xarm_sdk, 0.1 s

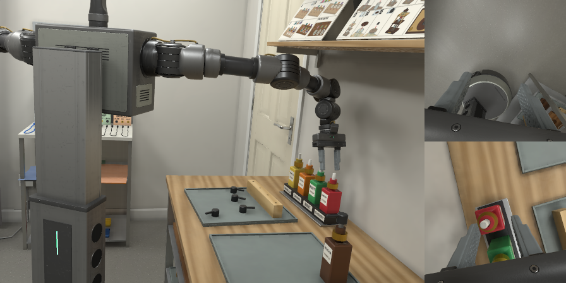R 308 -800 213, -30 -16 -94, -46 89 -1, 46. L 427 484 234, 0 0 -100, 70 -72 0, 68. Base. Camera -1164 -762 598, 94 26 -22, 29 -96 7
right.set_servo_cartesian([307.6, -799.8, 212.7, -179.6, -19.9, -153.0])
right.set_gripper_position(354)
left.set_servo_cartesian([427.0, 483.5, 234.1, 179.9, -0.2, 44.4])
left.set_gripper_position(522)
base.move(0.0, 0.0, 0.0)

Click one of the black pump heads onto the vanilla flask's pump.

right.set_servo_cartesian([296.4, -751.3, 207.8, -180.0, -20.0, -164.0])
left.set_servo_cartesian([426.7, 483.8, 234.0, 179.8, -0.1, 44.4])
